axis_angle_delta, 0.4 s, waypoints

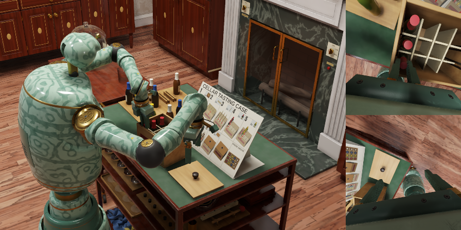R 420 -382 1040, 0 0 -100, -72 -70 0, 110. L 404 54 917, 12 3 -99, 24 -97 0, 18. Base. Camera -286 -1653 2072, 38 77 -51, 90 -44 0

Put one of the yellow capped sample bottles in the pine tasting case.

right position: 0.0 0.0 0.0
left position: -0.1 0.0 2.0; gripper: 1.8
base: 0.0 0.0 0.0
